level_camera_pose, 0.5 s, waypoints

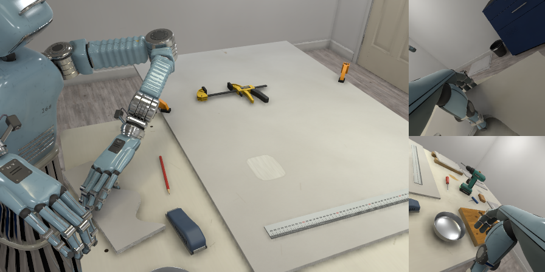R -246 540 479, 0 100 0, 89 0 -45, 108, tips 16 23 126, 25 155 127, 7 155 127, -11 156 122, -28 156 103. L -239 724 777, 7 100 1, 56 -5 83, 90, tips 14 -65 129, 25 -168 122, 3 -176 124, -15 -186 110, -35 -168 90. Camera 1590, 1 57 82, 100 -2 0
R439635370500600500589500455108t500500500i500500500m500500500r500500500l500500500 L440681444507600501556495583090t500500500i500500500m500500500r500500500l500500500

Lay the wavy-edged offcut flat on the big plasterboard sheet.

L445669447507600501553496585075t502482496i503508504m507509503
